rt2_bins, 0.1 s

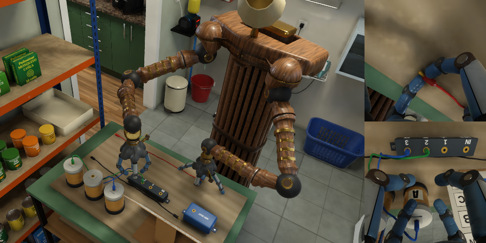R 733 -53 182, 5 12 -99, 52 85 13, 56, tips 0 -38 179, 37 0 179, 0 38 179, -38 0 178. L 404 128 15, 0 0 -100, 97 24 0, 8, tips 0 13 162, 135 0 166, 0 -14 161, -140 0 162. Base. Camera 1339 731 1364, -58 -50 -65, -71 69 11

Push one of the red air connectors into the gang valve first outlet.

0 118 130 135 141 130 127 181 128 128 128 128 128 128 128 128 128 128 128 128 128 128 132 128 128 128 255 128 128 128 126 128 129 128 128 128 130 128 129 128 128 128
